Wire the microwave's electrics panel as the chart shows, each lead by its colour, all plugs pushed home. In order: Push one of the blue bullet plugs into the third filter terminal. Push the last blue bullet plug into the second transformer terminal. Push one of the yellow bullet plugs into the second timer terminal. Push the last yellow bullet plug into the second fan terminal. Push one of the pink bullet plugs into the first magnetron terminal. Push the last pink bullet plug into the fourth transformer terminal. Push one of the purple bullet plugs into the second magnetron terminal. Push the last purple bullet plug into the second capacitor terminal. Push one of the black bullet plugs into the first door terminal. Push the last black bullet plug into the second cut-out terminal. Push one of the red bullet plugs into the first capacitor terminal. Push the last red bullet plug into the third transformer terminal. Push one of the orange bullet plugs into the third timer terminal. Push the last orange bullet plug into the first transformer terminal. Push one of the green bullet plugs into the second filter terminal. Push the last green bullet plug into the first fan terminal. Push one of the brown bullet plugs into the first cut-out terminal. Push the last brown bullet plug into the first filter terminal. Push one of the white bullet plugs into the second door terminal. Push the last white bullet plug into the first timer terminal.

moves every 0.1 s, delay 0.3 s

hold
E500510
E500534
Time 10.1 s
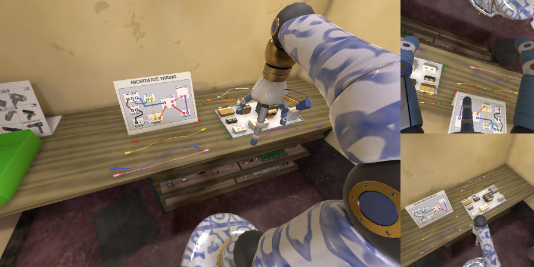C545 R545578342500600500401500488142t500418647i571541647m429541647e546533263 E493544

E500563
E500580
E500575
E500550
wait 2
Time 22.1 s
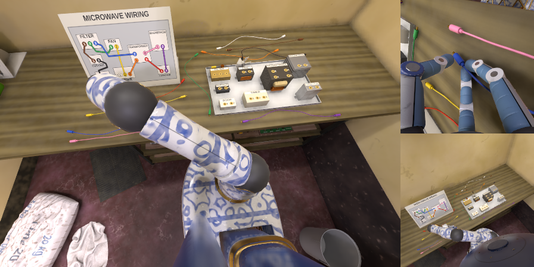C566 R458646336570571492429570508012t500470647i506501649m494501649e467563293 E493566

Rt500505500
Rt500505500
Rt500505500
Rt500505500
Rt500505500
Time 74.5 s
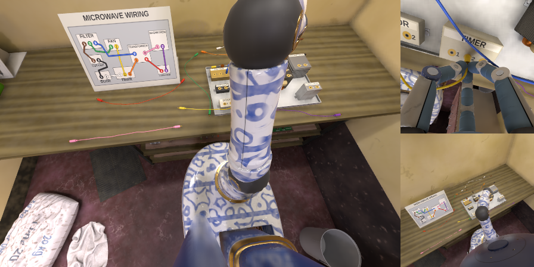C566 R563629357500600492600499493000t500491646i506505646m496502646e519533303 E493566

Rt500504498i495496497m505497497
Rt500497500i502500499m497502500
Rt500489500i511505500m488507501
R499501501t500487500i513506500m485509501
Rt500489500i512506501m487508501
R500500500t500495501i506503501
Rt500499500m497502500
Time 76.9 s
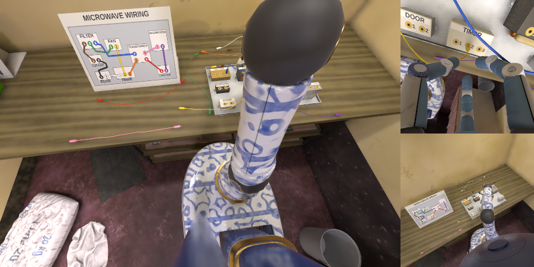C566 R563613357500600495600499493029t500478646i520511647m480511646e524528292 E493566

hold
hold
hold
hold
hold
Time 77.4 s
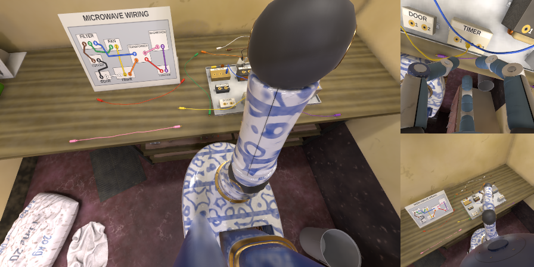C566 R563611357500600495600499493029t500478646i520511647m480511646e525528291 E493566

hold
hold
hold
hold
R490502499
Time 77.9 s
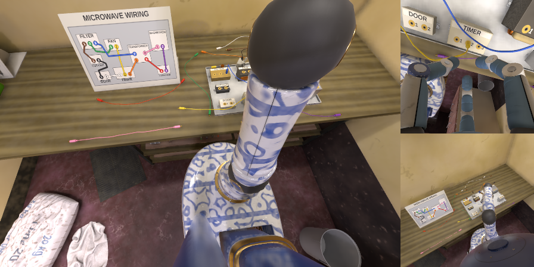C566 R563611357500600495600499493029t500478646i520511647m480511646e525528291 E493566

R478504498501500500500
R463506496501501499500
R451508495501501499500
R444512494
R441515493501501499500
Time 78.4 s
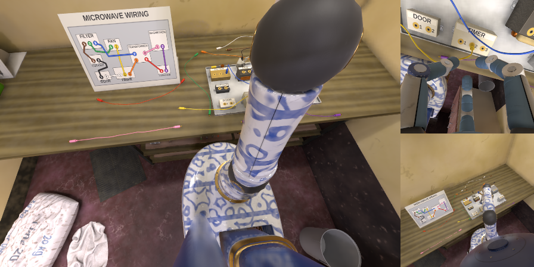C566 R559612356500600496600499493029t500478646i520511647m480511646e526527288 E493566

R440517493
R440518493501501500500
R441520493501501500500
R441520493501501500500e469503504
R441520493
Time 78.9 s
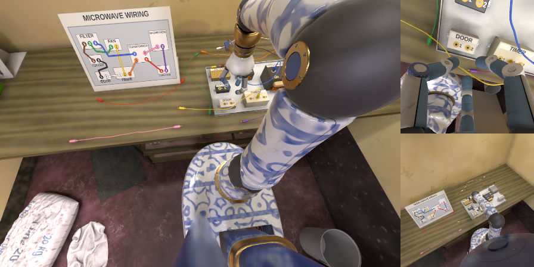C566 R530619353503600497600497491029t500478646i520511647m480511646e532526280 E493566

R441520494501501500500
R445520495
R452520495
R466520497
R482518499
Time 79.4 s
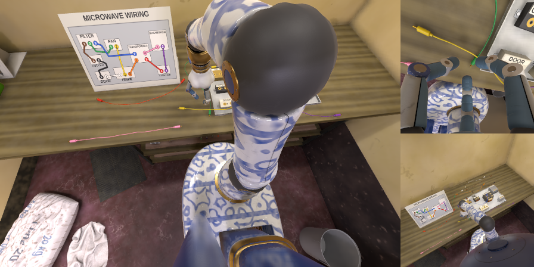C566 R499629350505600499599495490029t500478646i520511647m480511646e515528282 E493566

R494510500
R499503500
hold
hold
Rt500485500i497498500m503498500
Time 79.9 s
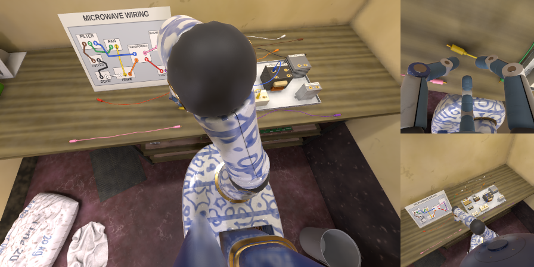C566 R484638348504600499599495490029t500478646i520511647m480511646e503532283 E493566

hold
Rt500487500
hold
Rm501500500
Rt500499500
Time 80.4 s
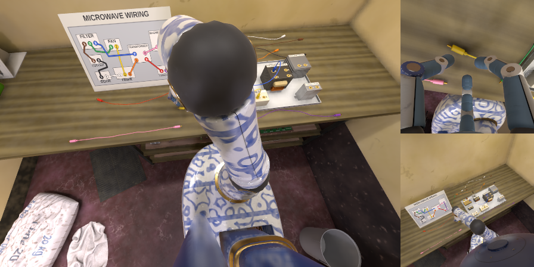C566 R484638348504600499599496490034t500466647i518510647m482510647e503532284 E493566

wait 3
R499509503500498499500
R499518505500496499500
R499521504500496500500
R500518501
R500511500
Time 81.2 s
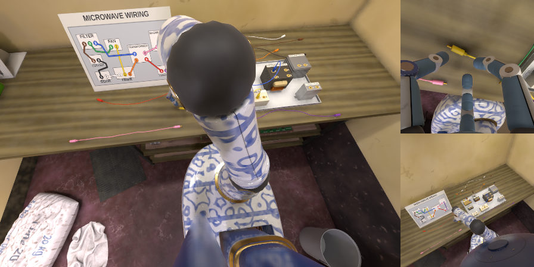C566 R483639349504600499599496491036t500461646i517510647m483510646e501533284 E493566

hold
Rt500500501
hold
hold
Rt500500501i493496500m507496500
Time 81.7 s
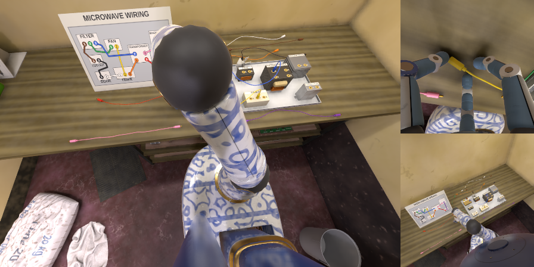C566 R483646350504600500600496494036t500461646i517510647m483510646e497535287 E493566

hold
Ri493496500m507496500
Ri494497500m505497500
Rt500499500
hold
hold
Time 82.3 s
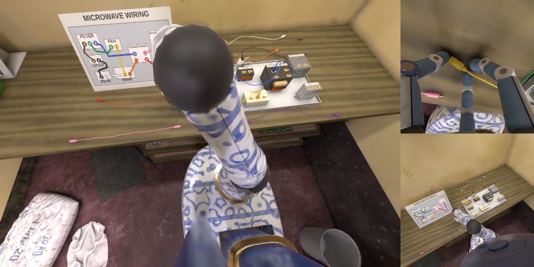C566 R483646350503600500600497494026t500461647i511506647m490506647e498535287 E493566

Rt500499500
Ri500500499
Rt500501500
hold
Rt500502500
R501502499500500500500
R502501500501500504500t500502501
R502501500501500509500
R503500499500500517500t500501501
R504500499501501523500
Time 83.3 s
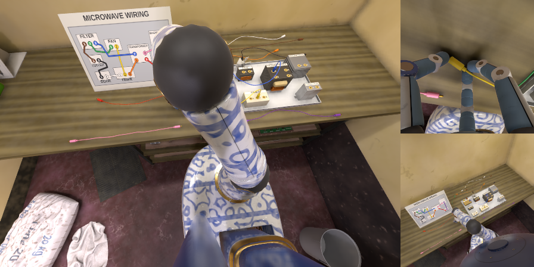C566 R483647350503600500600497494021t500461646i507504646m492504647e498535287 E493566

R505500500501501527500t500499500m500499500
R505500500502500529500i499500500
R504500500502500530500t500498499e516501519
R504500500502500529500i499500501e507507525
R503500502502500525500
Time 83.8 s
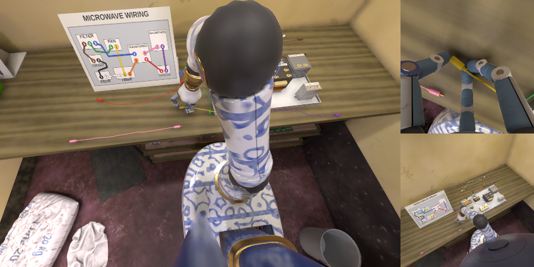C566 R483647349471596501596529494020t500462647i508504646m493504646e511531291 E493566

R503500502502500519500i499500500
R501500501501500511500
hold
R500500499500500501500
hold
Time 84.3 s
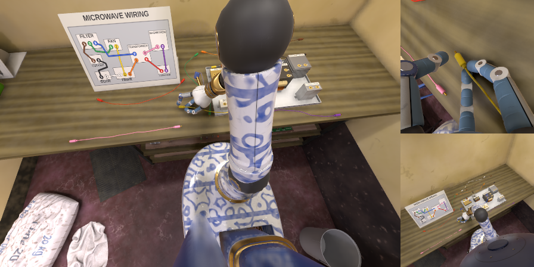C566 R484646349432573504573568496022t500460646i507504647m493504647e516533302 E493566

hold
hold
Rt500502501i496498500m503499500
Rt500504501i495497500m505498500
Rt500505500i494497499
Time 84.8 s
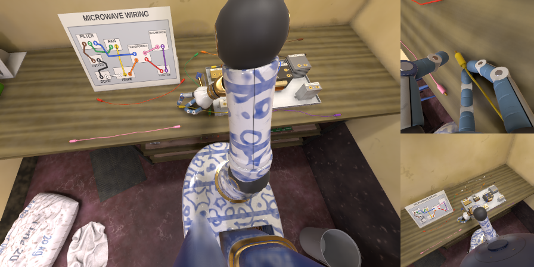C566 R484646349429571504571571496022t500460646i507504647m493504647e516534304 E493566

Rt500506500i494497499m507497499
Rt500506499i494497498
Rt500506500
Rt500505500
Rt500505500
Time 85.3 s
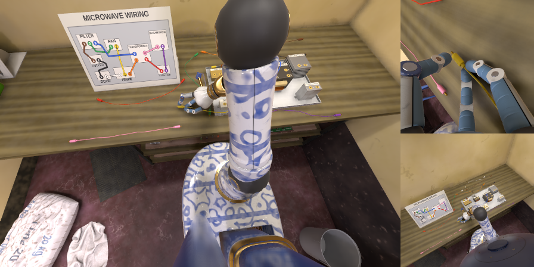C566 R484646349429571504571571496016t500466647i506502649m494502648e516534304 E493566

Rt500505500
Rt500505500
Rt500505500
Rt500505500
Rt500505500
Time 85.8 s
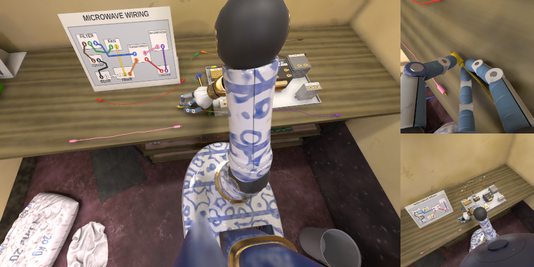C566 R484646349429571504571571496009t500474647i506501649m495501649e516534304 E493566

Rt500505500
Rt500503499i490497495m509497496
Rt500506497i486494492m513495493
Rt500506497
hold
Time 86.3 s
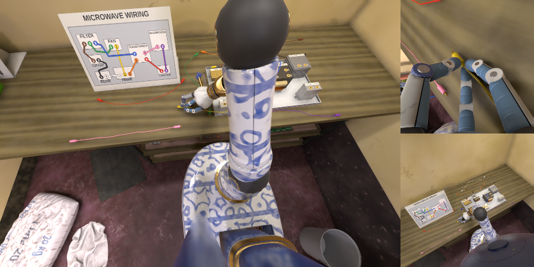C566 R484646349429571504571571496005t500481647i506501649m495501649e516534304 E493566

hold
R500489500502498499500
R501477501506495498500
R507463504512491495500
R515456509517487492500
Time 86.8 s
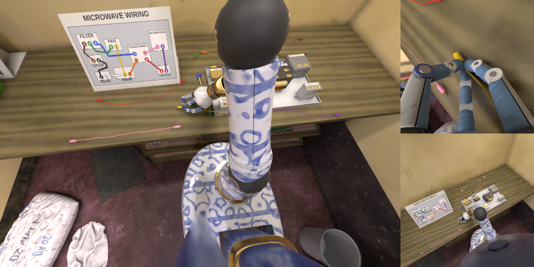C566 R484646349429571504571571496001t500484645i506500649m496500648e516534304 E493566

R529459518521482490500
R541469525523479488500
R548475530524477487500
R550477530524476486500
R550478531523475485500
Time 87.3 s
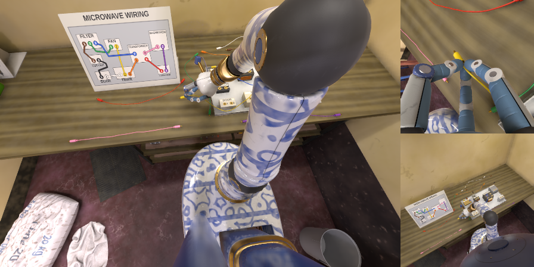C566 R491629354436576509576560526001t500485645i506500649m496500648e527527288 E493566

R549478531522475484500
R549479531521475484500
R550479531520475483500
R550481531519474482500
R549482531518474482500
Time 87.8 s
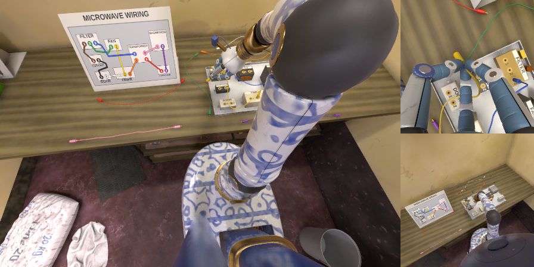C566 R517616370451585519563520575001t500485645i506500649m496499648e531527287 E493566

R549482531516474482500e498507524
R548484530516474481500e499508524
R542496526515473481500
R534511521513473482500
R521531514511474485500
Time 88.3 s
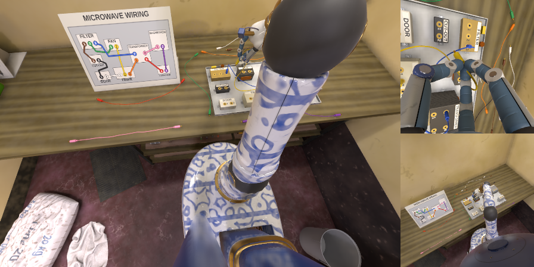C566 R544606386467590529520477595001t500485645i506500649m496499648e530530297 E493566

R509544506508476488500
R502541501505482492500
R500530499503488495500
R499515499502494497500
hold
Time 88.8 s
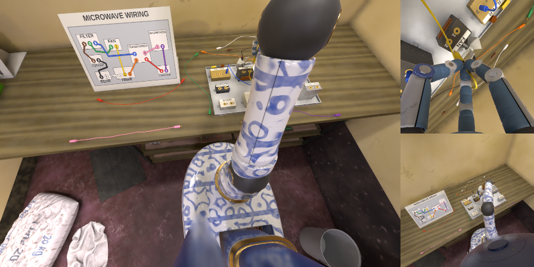C566 R559615396478591536466459584001t500485645i506500649m495499648e532534307 E493566

R499501500
hold
R500500500
R500500499501500500500
R499501498504500502500
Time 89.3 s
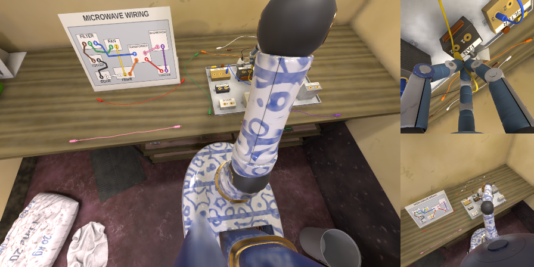C566 R560623396479591536455458579001t500485645i506500649m495499648e533535310 E493566

R499503497508501503500
R500504497509501503500
R500504497508500503500
R500504499505500502500
R500503501
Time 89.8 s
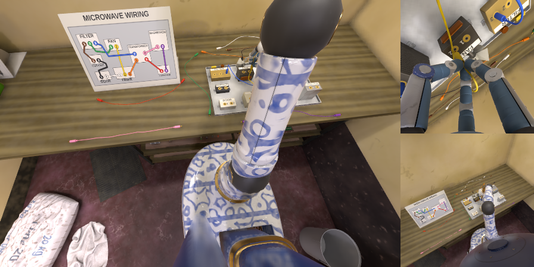C566 R559623395477588541456453576001t500485645i506500649m495499648e534534307 E493566

R500503502501500501500
R501503502
R501502502
R500502502
R500503502
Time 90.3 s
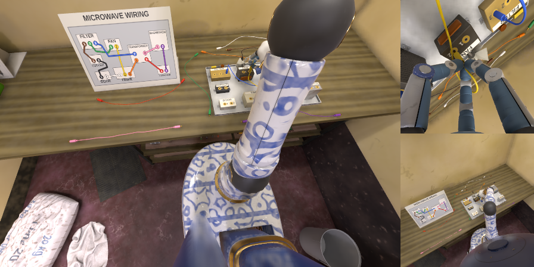C566 R559625395474584548458445572001t500485645i506500649m495499648e536533306 E493566

R500504502
R500505501
R499504500
hold
R499503501
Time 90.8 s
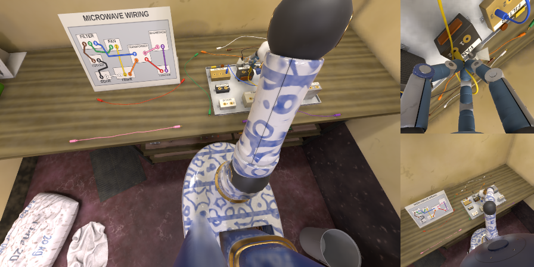C566 R559626396474584548458445572001t500485645i506500649m496500648e536534308 E493566

hold
hold
R499503500494500497500i487495493
R499504500488500494500t500502500i491497494m508498494
R500504500485500492500t500503501i499502497m500502497
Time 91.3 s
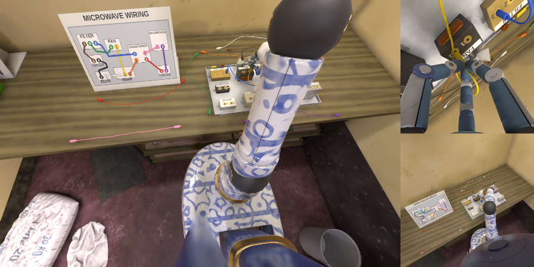C566 R559627396474584548458445572001t500485645i506501649m495500649e536534308 E493566

R500503500484500492500t500503502i504505498m496505498
R500502501484500491500i505504499m495504499
R499501502485500491500t500502501i505502499m495502499e483514521
R499501502485500491500m497501500
R499500502486500492500i501500500m499500500
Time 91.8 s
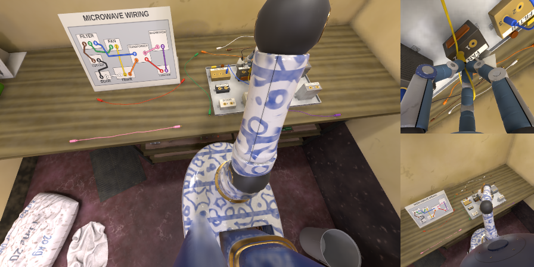C566 R559628395482593532453464581002t500488646i506504647m494504647e532536312 E493566

R500500501491501495500
Ri499500500
Rt500499500i499500500
hold
Rt500503500i498499500m502499500
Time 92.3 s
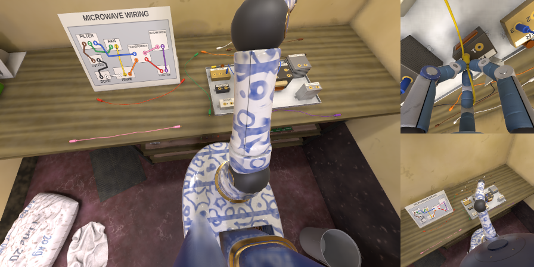C566 R560628395496600508451491587007t500490647i511506646m490506646e525543321 E493566

R500499501t500505500i496498500m504498500
R500498501t500505500i498499500
Rt500500499i501500499m504498500
Rt500504498i496497498m503498498
R500502499t500508496i491494495m508496495
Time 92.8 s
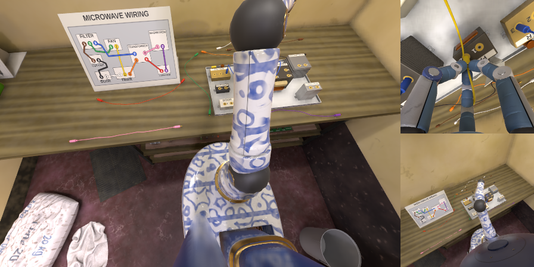C566 R560628396496600508451491587003t500491647i509506647m492505647e525543322 E493566

R501504498t500510496i489494495m509495495
R501506498m508495495
R500509499t500509495i489493494m509494494
R499511500t500510495i488492493m511494493
R499511500i486491492m512493493
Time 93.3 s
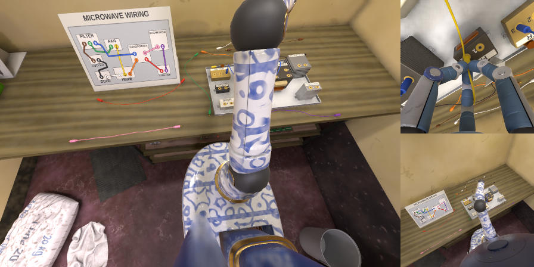C566 R560628395496600508451491587001t500493647i509506647m493504646e525543322 E493566

R500511501t500510495
R500510501
R500505501
R500501501
hold
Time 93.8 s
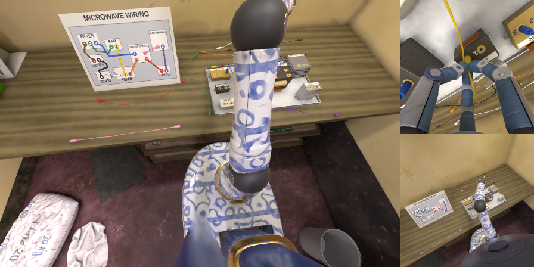C566 R560630395496600509451491587000t500494646i508506646m493504646e525543323 E493566

R500502500
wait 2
Rt500508496i489492493m510495494
Rt500498498i497497496m501500497
R500502500t500488500i508503499m491505500
Rt500485500i511505500m487507501
Rt500486501i512506501m487508502
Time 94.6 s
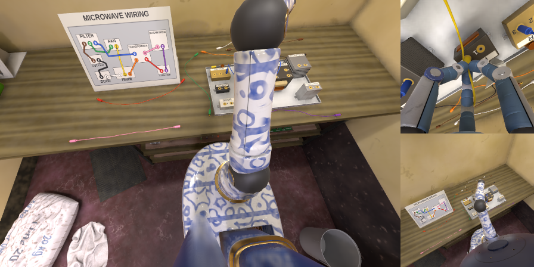C566 R560629395496600508451491587001t500493647i509506647m493504646e525543322 E493566

Rt500493500i506504501m493504501
Rt500498500
hold
hold
hold
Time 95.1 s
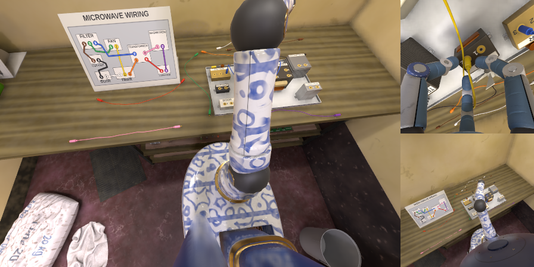C566 R560629395496600508451491587030t500477646i520512646m480511647e525543322 E493566

R500499500
hold
R500495500
R500488500
R500482500
R500480500499500499500
R500478500498500499500
R500477500
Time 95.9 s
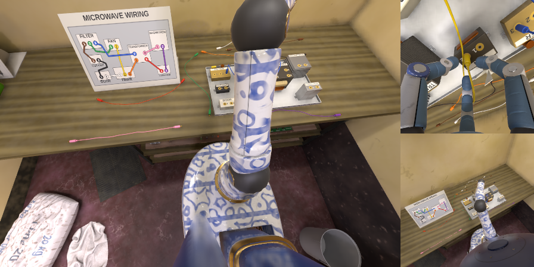C566 R560626395496600508451491587030t500477646i520512646m480511647e525543321 E493566

R500477500498500499500
R500477500498500499500
R500482501
R501491500499500500500
R500498500
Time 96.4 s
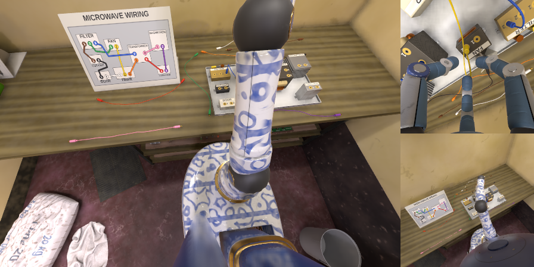C566 R560614395498600505451494587030t500477646i520512646m480511647e526541319 E493566

hold
hold
R495496496500498500500
R489493491500496500500
R476497482500491500500e489488479
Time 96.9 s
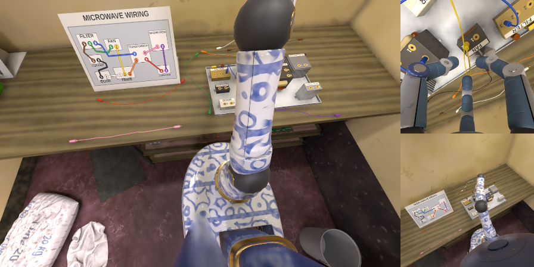C566 R560611395498600504451496587030t500477646i520512646m480511647e526541319 E493566

R465505474499487500500
R457511468499484500500
R455513465499483500500
R454513464499483500500
R453513464499482500500
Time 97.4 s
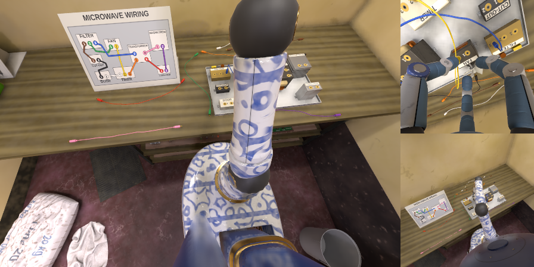C566 R548611386498600504438496579030t500477646i520512646m480511647e523536311 E493566

R454513464499482500500
R453513464499483501500
R454513465499483501500
R454514465499482500500
R453514464499482500500
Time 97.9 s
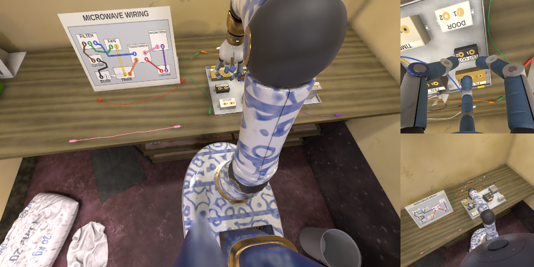C566 R524618368497600502417496555030t500477646i520512646m480511647e524528291 E493566

R453513464499483501500
R454513465499483501500
R454513465500483501500
R454514465500483501500
R454514465500482501500
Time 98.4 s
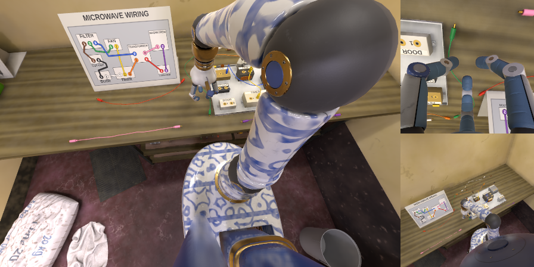C566 R499626349497600501403497526030t500477646i520512646m480511647e527526282 E493566

R457514468499484501500
R462513471500486501500
R475514481500491501500
R487515490500495501500
R496511497499498501500
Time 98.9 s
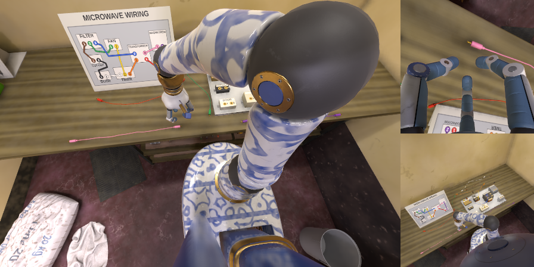C566 R476633331497600500400497495030t500477646i520512646m480511647e523526280 E493566

hold
hold
hold
Rt500486500i497498500m504498500
Rt500485500
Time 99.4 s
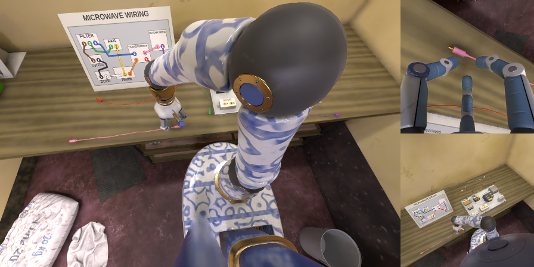C566 R470638327496600499401496488030t500477646i520512646m480511647e519527281 E493566

Rt500487500i497498500
hold
hold
hold
hold
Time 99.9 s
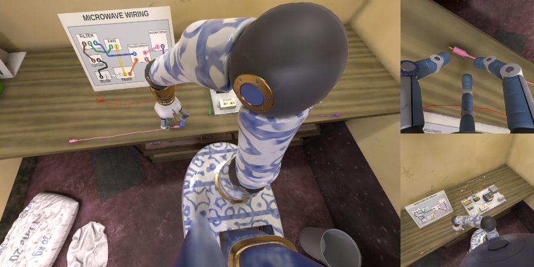C566 R470638327496600499401496488035t500462647i517510646m483510647e519527281 E493566

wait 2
R500504499500497500500
R500510497500494500500
R500515496500493500500
R500516497500493500500
R500515498
R500512499e490502502
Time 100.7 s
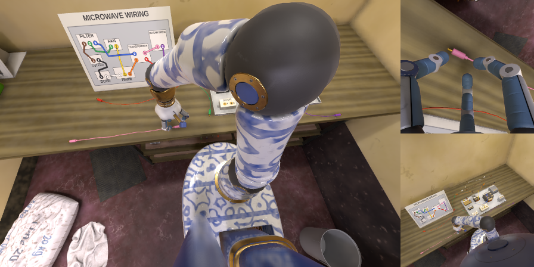C566 R470641326496600499402496483036t500461647i516510646m484509647e518527281 E493566

hold
R500502500
hold
Rt500501501
Ri493496501m507496501
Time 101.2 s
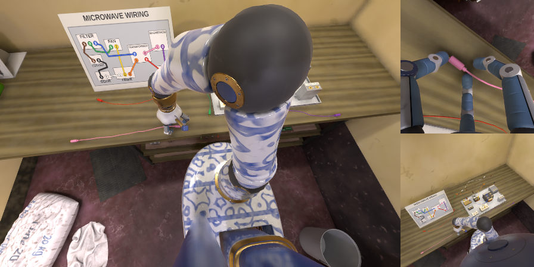C566 R470647325496600499403496478036t500460646i516510646m484509647e514529283 E493566

Rt500501501
Ri493496500m508496500
Rt500501500i495497499m505497499
hold
hold
Rt500500499i499499500
